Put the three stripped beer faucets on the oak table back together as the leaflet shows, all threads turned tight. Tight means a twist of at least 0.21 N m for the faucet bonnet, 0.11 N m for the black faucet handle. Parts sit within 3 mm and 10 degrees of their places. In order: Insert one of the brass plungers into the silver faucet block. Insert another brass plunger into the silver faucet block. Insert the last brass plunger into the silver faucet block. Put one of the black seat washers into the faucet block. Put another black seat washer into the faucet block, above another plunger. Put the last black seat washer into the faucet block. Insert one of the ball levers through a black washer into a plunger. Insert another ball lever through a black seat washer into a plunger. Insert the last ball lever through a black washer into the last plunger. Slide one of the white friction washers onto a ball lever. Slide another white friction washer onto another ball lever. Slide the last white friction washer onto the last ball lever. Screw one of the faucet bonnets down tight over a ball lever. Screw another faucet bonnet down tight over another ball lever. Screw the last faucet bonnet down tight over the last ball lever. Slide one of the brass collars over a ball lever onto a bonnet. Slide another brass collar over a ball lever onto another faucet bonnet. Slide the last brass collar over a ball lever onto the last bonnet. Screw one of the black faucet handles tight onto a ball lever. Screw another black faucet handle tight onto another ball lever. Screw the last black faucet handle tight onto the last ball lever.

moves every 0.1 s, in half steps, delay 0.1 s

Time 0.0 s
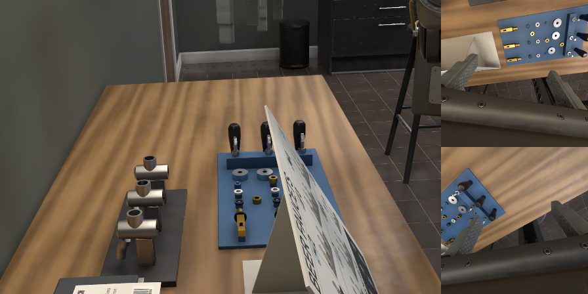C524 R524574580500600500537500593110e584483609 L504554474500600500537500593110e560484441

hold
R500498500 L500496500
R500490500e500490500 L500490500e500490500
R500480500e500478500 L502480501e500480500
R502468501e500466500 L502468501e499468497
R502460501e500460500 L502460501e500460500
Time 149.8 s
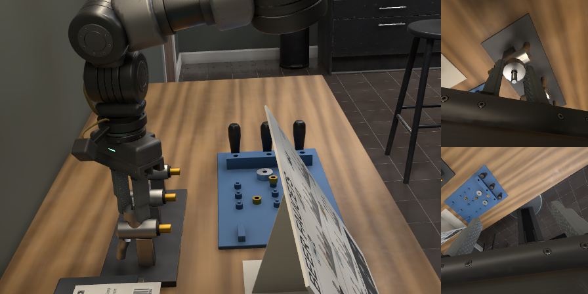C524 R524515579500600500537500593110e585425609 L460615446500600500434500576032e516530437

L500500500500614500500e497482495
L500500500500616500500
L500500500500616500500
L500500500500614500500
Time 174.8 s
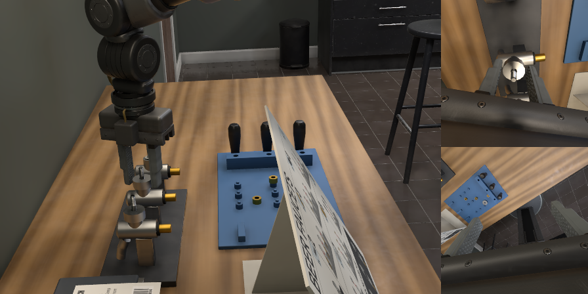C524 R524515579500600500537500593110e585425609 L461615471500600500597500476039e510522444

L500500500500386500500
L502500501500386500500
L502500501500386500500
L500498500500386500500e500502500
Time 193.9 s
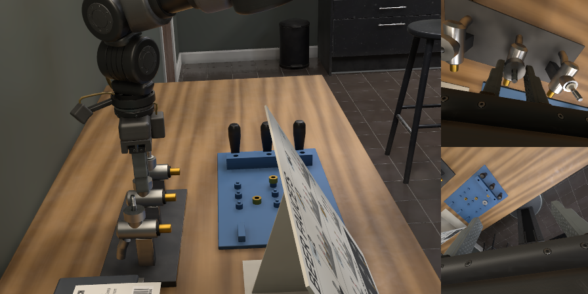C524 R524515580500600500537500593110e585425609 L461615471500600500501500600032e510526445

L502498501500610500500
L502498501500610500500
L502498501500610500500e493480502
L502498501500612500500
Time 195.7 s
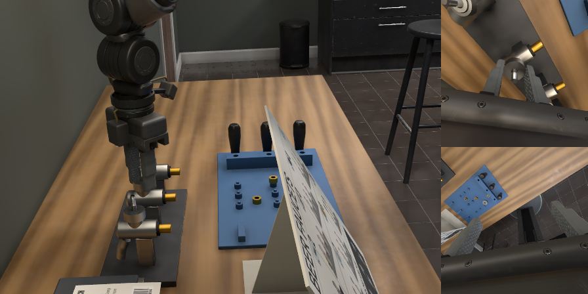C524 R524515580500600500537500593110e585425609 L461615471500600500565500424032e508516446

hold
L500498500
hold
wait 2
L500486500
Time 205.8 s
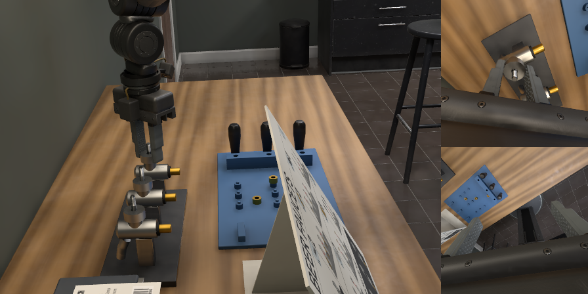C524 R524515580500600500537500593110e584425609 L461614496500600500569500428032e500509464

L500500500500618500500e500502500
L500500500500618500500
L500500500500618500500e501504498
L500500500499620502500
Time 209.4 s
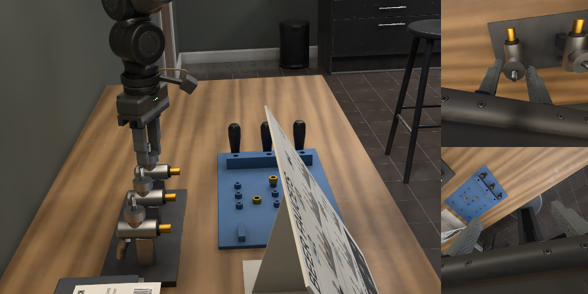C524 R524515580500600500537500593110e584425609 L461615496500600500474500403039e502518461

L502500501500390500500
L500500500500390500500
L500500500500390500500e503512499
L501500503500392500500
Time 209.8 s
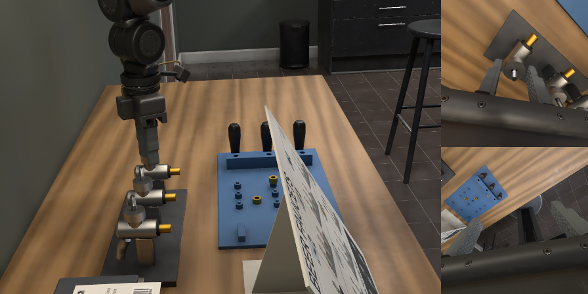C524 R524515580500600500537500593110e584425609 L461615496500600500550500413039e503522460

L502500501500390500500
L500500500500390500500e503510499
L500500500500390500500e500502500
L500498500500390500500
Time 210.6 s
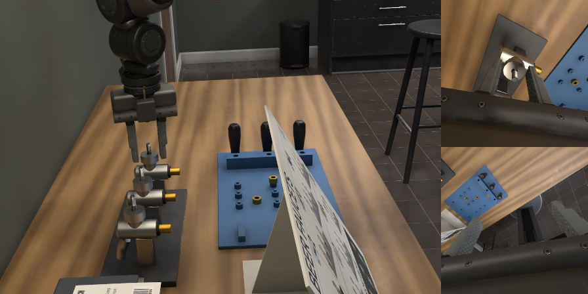C524 R524515580500600500537500593110e585425609 L461615496500600500598500521039e504524459

L500500500500500500461
hold
hold
hold
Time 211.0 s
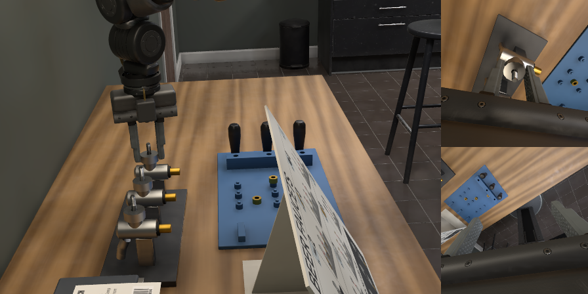C524 R524515580500600500537500593110e585425609 L461615496500600500598500521032e504524460

L500498500500524500500
L500498500500564500500
L500500500500596500500
L500500500500608500500
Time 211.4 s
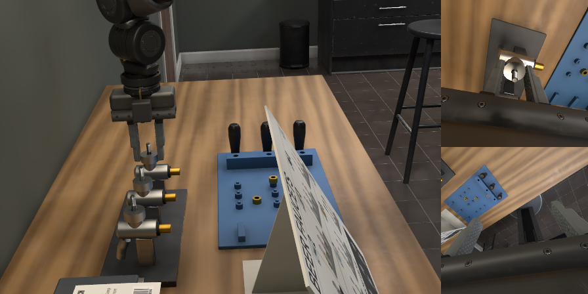C524 R524515580500600500537500593110e585425609 L461615496500600500600500493032e503524460

L500500500500610500500
L500500500500612500500e495476503
L500500500500612500500
L500500500500610500500
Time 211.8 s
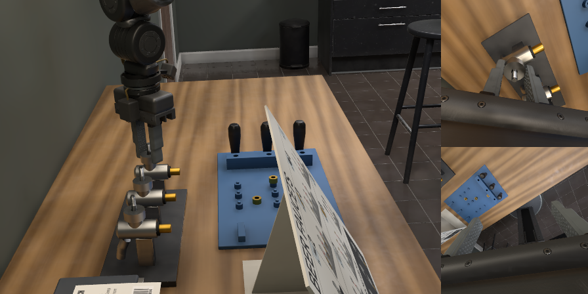C524 R524515579500600500537500593110e585425609 L461615496500600500566500425031e502520460

L500500500500610500500
L500500500499610502500
L500500500500610500500
L500500500500610500500
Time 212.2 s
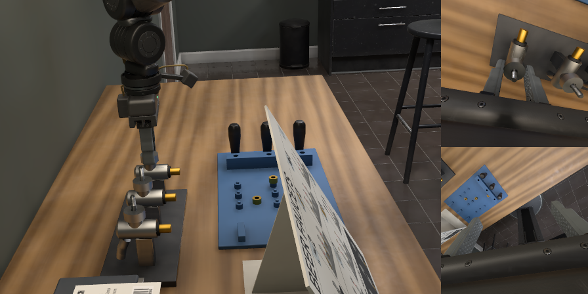C524 R524515580500600500537500593110e585426609 L461615496500600500495500400031e502516461

L499500502500610500500
L499500502500610500500e497474510
L499500502500612500500
L499500502500610500500
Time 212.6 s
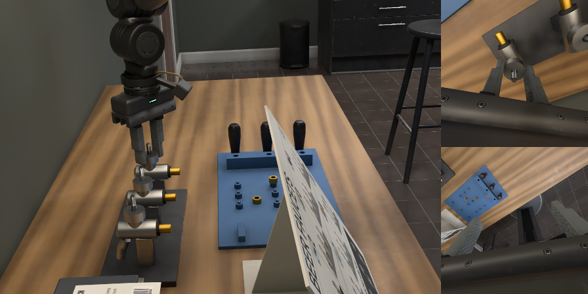C524 R524515579500600500537500593110e585425609 L461615496500600500427500432031e501513463

L499500502500610500500
L499500502500610500500e498490506
L499500502500610500500
L499500502500610500500
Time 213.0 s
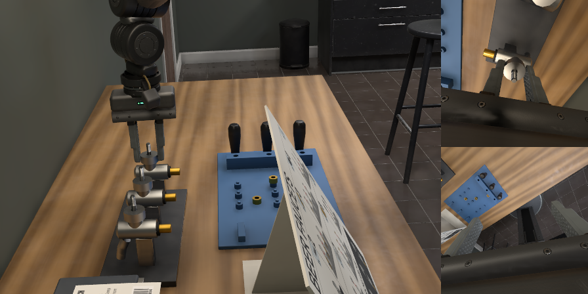C524 R524515579500600500537500593110e585426609 L461615496500600500400500503031e500509465

L501500503500610500500
L501500503500610500500
L501500503500588500500
L501500503500546500500
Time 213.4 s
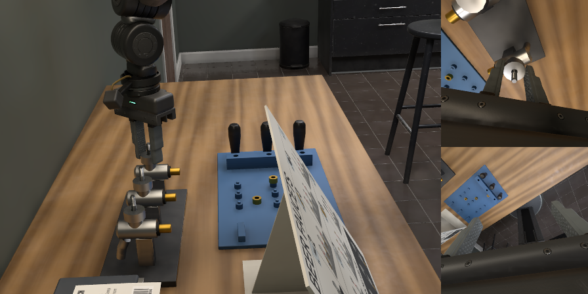C524 R524515579500600500537500593110e585426609 L461615496500600500430500571031e499505467

L501500503500514500500
hold
hold
L501500503500498500510
L501500503500498500508
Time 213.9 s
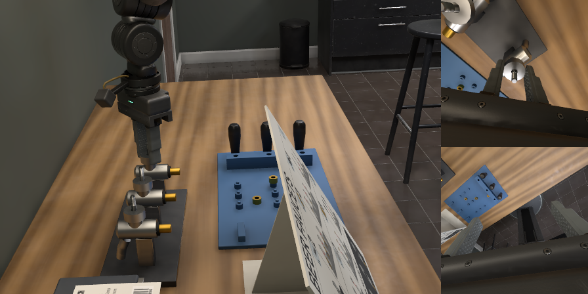C524 R524515579500600500537500593110e585426609 L461615496500600500439500579031e499504468

hold
hold
L501498498500492500500
L499498497500456500500
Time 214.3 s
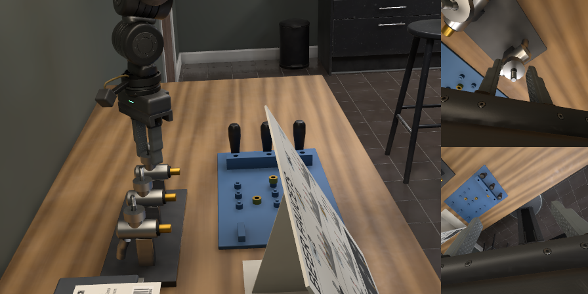C524 R524515580500600500537500593110e585426609 L461615497500600500439500579039e499504468

L501500498500416500500
L500500500500394500500
L500500500500390500500
L500500500500390500500
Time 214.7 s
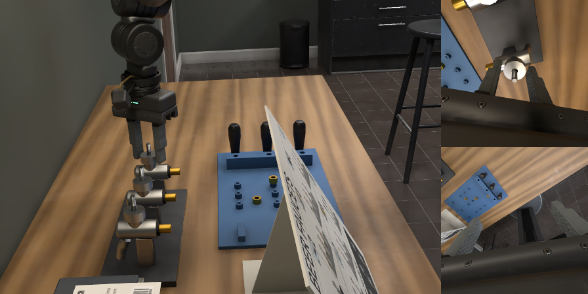C524 R524515580500600500537500593110e585426609 L461615496500600500409500542039e499507466

L502500501500390500500
L502500501500390500500
L500500500499390502500
L501500498500390500500
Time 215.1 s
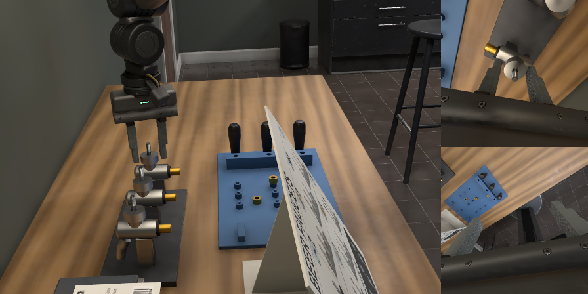C524 R524515580500600500537500593110e585426609 L461615496500600500406500467039e500512463

L500500500500390500500
L500500500500390500500e504516495
L499500502500390500500
L500498500500390500500
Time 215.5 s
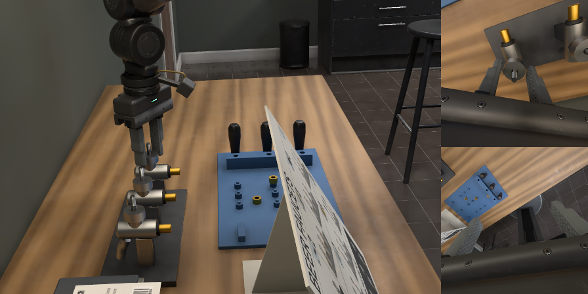C524 R524515579500600500537500593110e585425609 L461615496500600500456500410039e501516461

L502500501500390500500
L500500500500388500500
L500500500500390500500
L500500500498390499500
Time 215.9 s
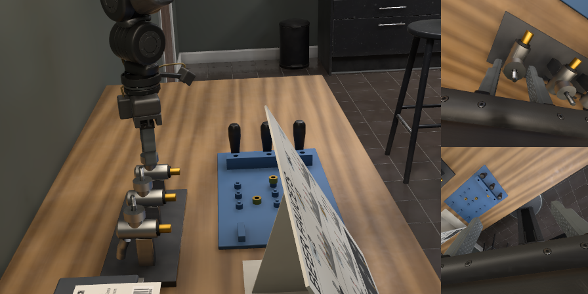C524 R524515580500600500537500593110e584425609 L461615496500600500541500409039e503521460

L500500500500390500500e503512499
L501500503500390500500
L502498501500390500500
L502500501500390500500
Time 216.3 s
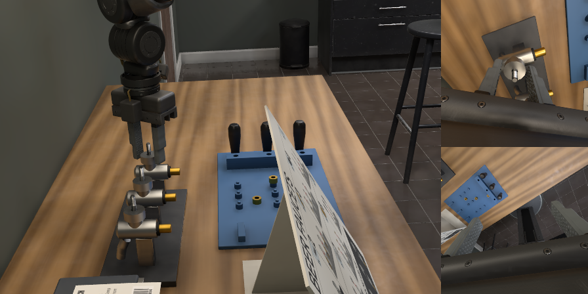C524 R524515580500600500537500593110e584425609 L461615496500600500589500454039e503523460

L500500500500396500500e500502500
L500500500500432500500
hold
hold
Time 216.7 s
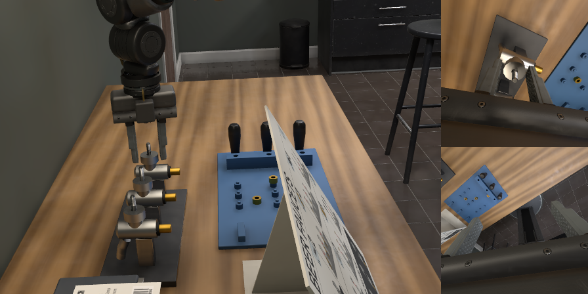C524 R524515579500600500537500593110e585426609 L461615496500600500598500519039e503524460

L500500500500500500461
hold
hold
hold
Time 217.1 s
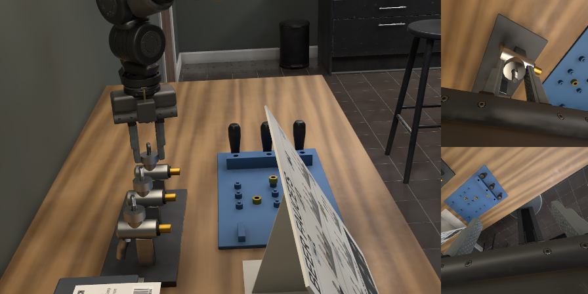C524 R524515580500600500537500593110e585426609 L461615496500600500598500522032e503524460

L500500500500508500500
L500500500500544500500
L500500500500584500500
L500500500500606500500
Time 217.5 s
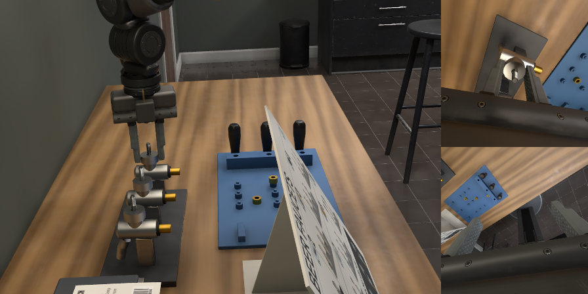C524 R524515580500600500537500593110e585426609 L461615496500600500599500510032e503524460

L500500500500610500500
L500500500500610500500e494476505
L500500500500610500500
L500500500500610500500
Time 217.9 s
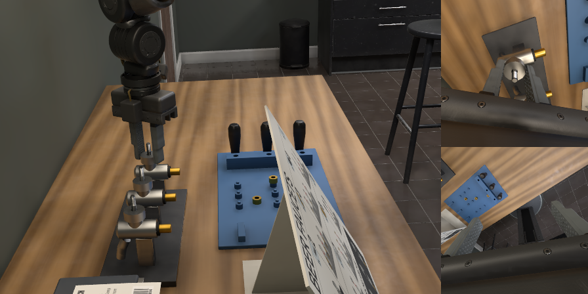C524 R524515580500600500537500593110e585425609 L461615496500600500580500440032e503520460

L500500500500610500500
L500500500499610502500
L500500500499612502500
L500500500500612500500
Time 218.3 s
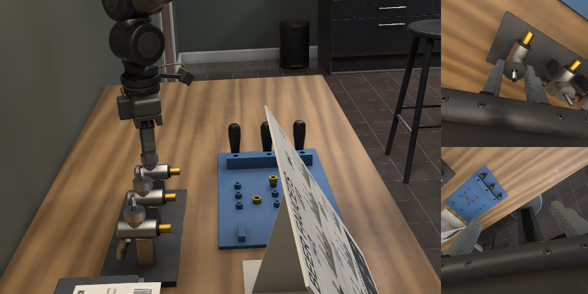C524 R524515580500600500537500593110e584425609 L461615496500600500515500401032e502517461

L500500500500612500500
L500500500500610500500
L500500500500610500500e491474514
L500500500500610500500
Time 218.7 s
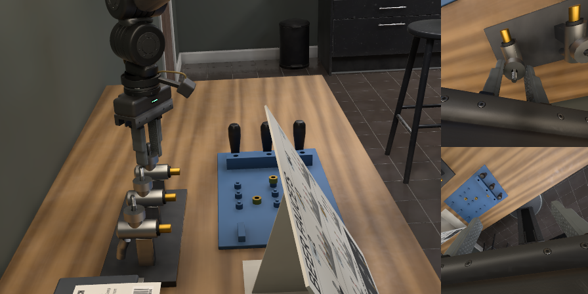C524 R524515580500600500537500593110e584425609 L461615496500600500441500419032e501513462

L500500500500610500500
L500500500500610500500e498490506
L500500500499612502500e497498501
L500500500499610502500e500498500
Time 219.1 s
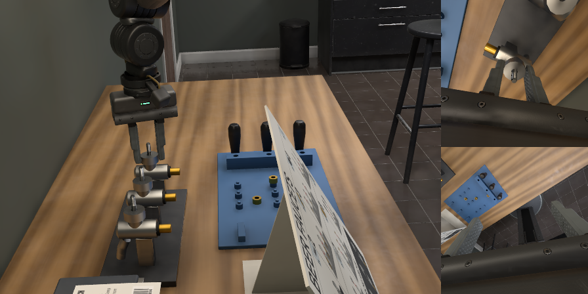C524 R524515580500600500537500593110e585425609 L461615496500600500401500484032e500509465

L500500500500610500500
L500500500500610500500
L500500500500604500500
L500500500500568500500
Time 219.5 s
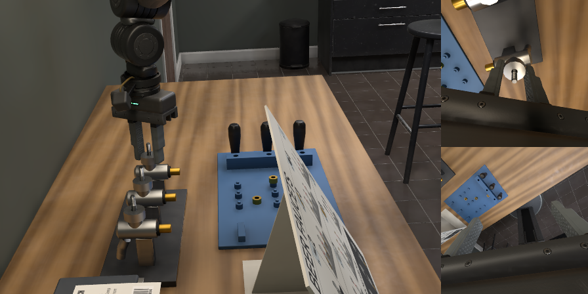C524 R524515579500600500537500593110e585425609 L461615496500600501418500557032e499507466

hold
hold
hold
L500498500500500500510
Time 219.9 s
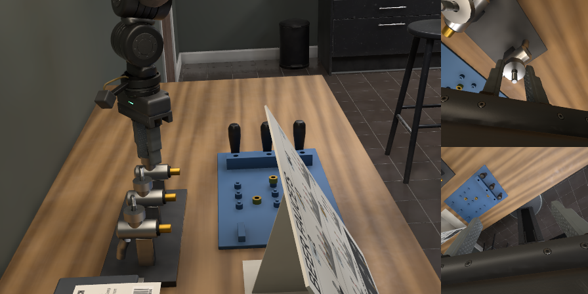C524 R524515580500600500537500593110e585425609 L461615496500600500439500579032e499505467

L500498500500500500507
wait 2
L502500501
hold
L501500503500476500500
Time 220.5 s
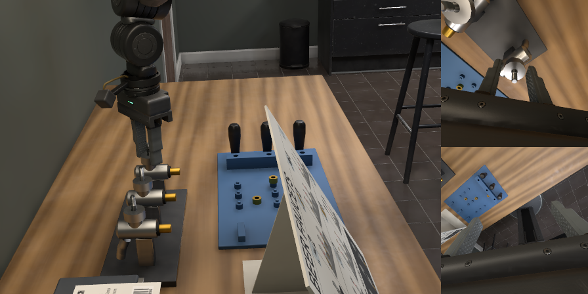C524 R524515580500600500537500593110e585425609 L461615496500600501439500579039e499505467

L499500502500436500500
L500500500498404499500
L501500498500390500500
L501500498500390500500
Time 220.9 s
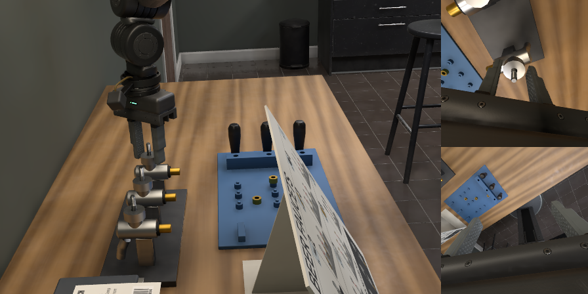C524 R524515580500600500537500593110e585425609 L461615496500600500414500551039e499508466

L500500500500390500500
L499500502500390500500
L500500500500390500500
L500500500500392500500
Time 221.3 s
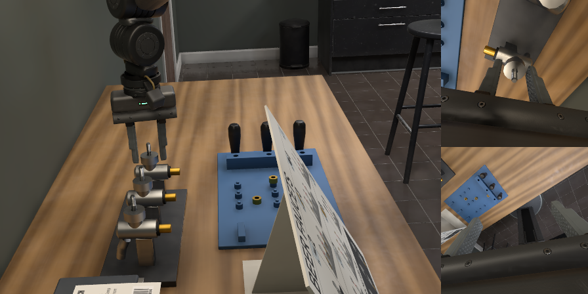C524 R524515580500600500537500593110e585425609 L461615496500600500406500466039e501513462

L502500501498390499500
L500500500498390499500
L500500500500388500500
L500500500500388500500
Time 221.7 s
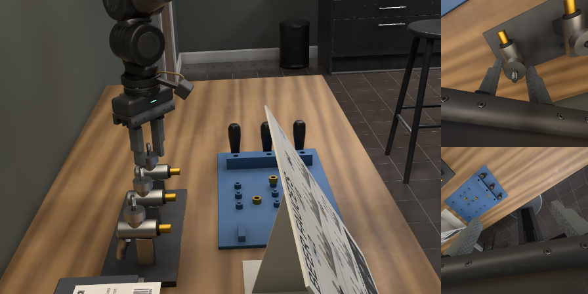C524 R524515579500600500537500593110e585425609 L461615496500600500447500415039e501517462

L500498500500390500500
L502500501500390500500
L501500498500390500500e504510495
L500500500500390500500
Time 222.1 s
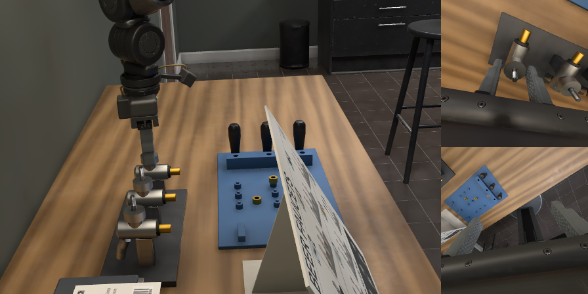C524 R524515580500600500537500593110e585425609 L461615496500600500522500402039e503521460

L500498500498390499500
L502500501498390499500
L501500503500390500500
L500500500500390500500e502508501
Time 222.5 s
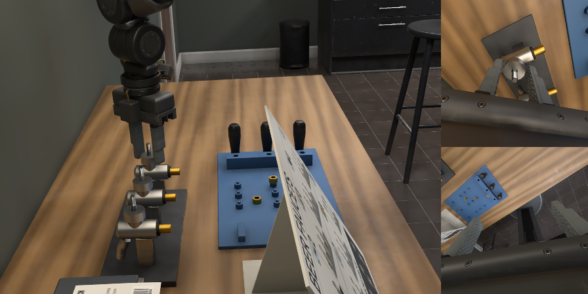C524 R524515580500600500537500593110e585425609 L461615496500600500584500446039e503524460

L500500500500390500500
L500500500500414500500
L502500501500456500500
L500498500500486500500
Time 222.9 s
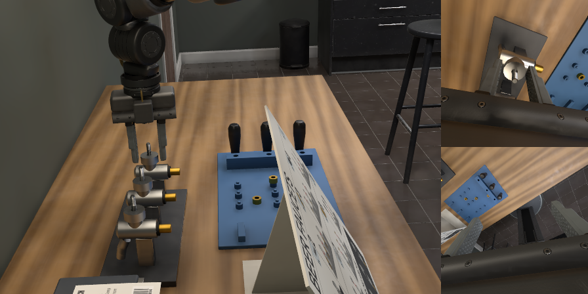C524 R524515580500600500537500593110e584425609 L461615496500600500599500515039e504526460

hold
L500500500500500500461
hold
hold
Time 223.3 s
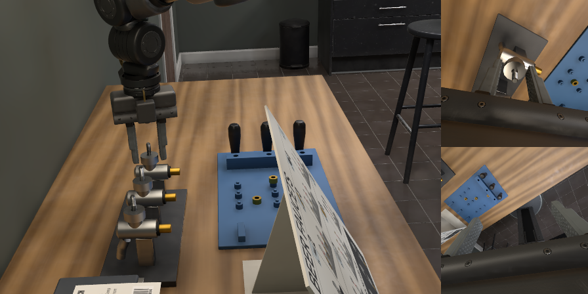C524 R524515580500600500537500593110e584425609 L461615496500600500598500522039e504526460

hold
hold
hold
L500500500500524500500e498490499
L500500500500564500500
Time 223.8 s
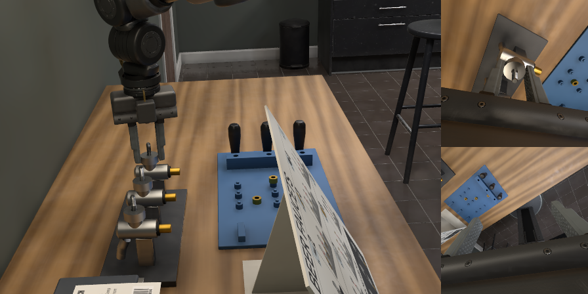C524 R524515580500600500537500593110e584425609 L461615496500600500598500521032e504526460

L500500500500596500500
L500500500500610500500
L500500500500612500500
L500500500500610500500
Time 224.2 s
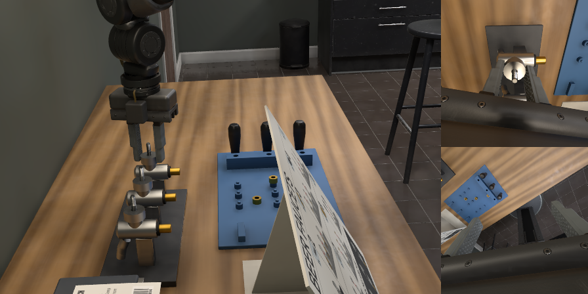C524 R524515580500600500537500593110e585425609 L461615496500600500590500456032e503522460

L500500500500610500500
L500500500500610500500e494476505
L500500500500610500500
L500500500500610500500
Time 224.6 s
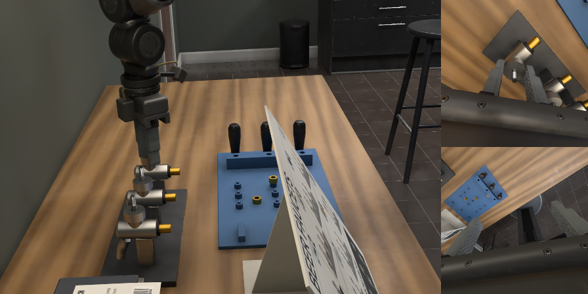C524 R524515580500600500537500593110e585425609 L461615496500600500533500406032e502518461

L500500500500610500500
L500500500500612500500
L500500500500610500500
L500500500500610500500
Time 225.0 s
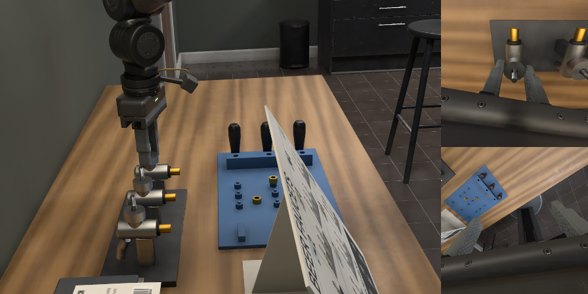C524 R524515580500600500537500593110e585425609 L461615496500600500467500406032e501516462

L500500500500610500500
L500500500500612500500e497472510
L500500500500610500500
L500500500500612500500
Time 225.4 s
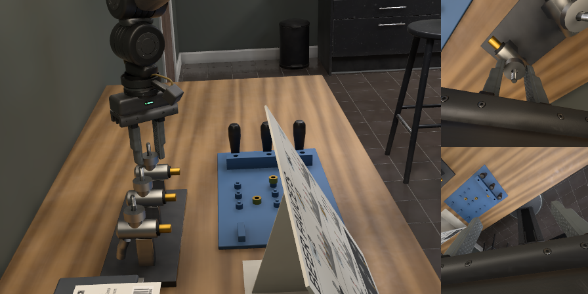C524 R524515580500600500537500593110e585425609 L461615496500600500410500456032e500512464

L500500500500612500500e499494502
L500500500500612500500
L500500500500608500500
L500500500500610500500
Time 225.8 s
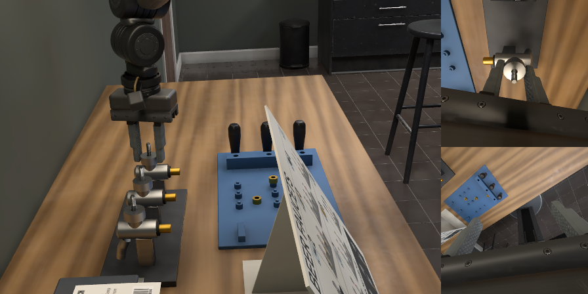C524 R524515580500600500537500593110e585426609 L461615496500600500405500532032e500509465

L500500500500588500500
L500500500500546500500
hold
L500500500500502500500
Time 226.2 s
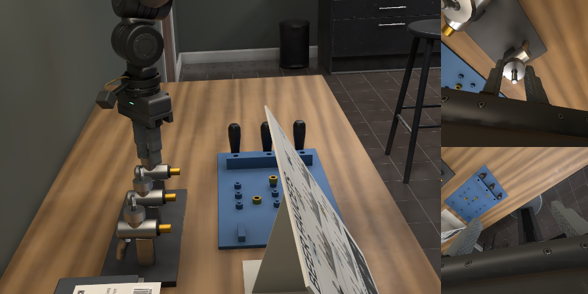C524 R524515580500600500537500593110e585426609 L461615496500600500438500579032e499506467

hold
hold
L500500500500500500510
L500500500500500500507
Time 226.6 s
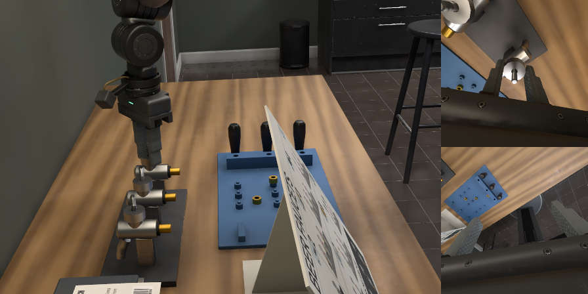C524 R524515580500600500537500593110e585426609 L461615496500600500439500579032e499506467

hold
hold
L501500503500492500500
L501500503500454500500
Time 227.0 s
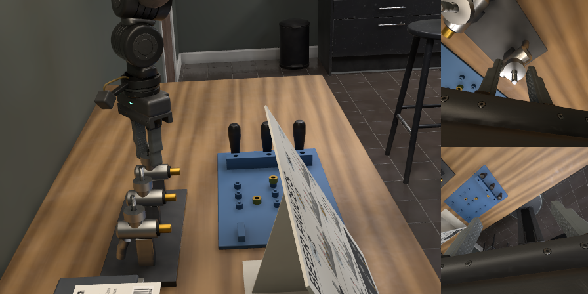C524 R524515580500600500537500593110e585426609 L461615496500600500439500579039e499506467

L500498500500412500500
L501498498500388500500
L501500498500386500500
L500500500500386500500
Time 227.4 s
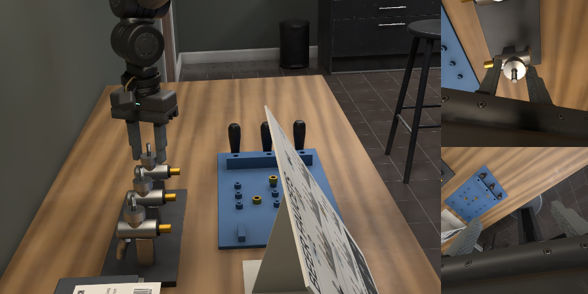C524 R524515580500600500537500593110e585426609 L461615496500600500405500530039e500509465

L500500500500384500500
L500500500500382500500
L500500500500384500500
L502500501500386500500e504518493
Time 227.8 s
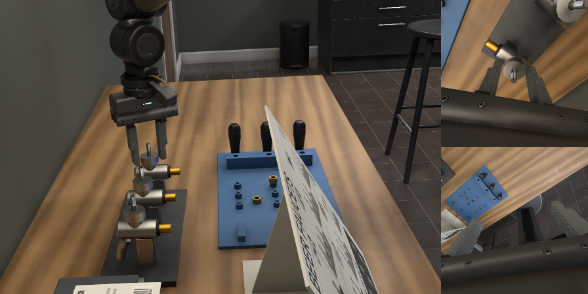C524 R524515580500600500537500593110e585426609 L461615496500600500418500443039e501515462

L500500500500384500500
L500500500500384500500
L500500500500384500500
L502500501500384500500
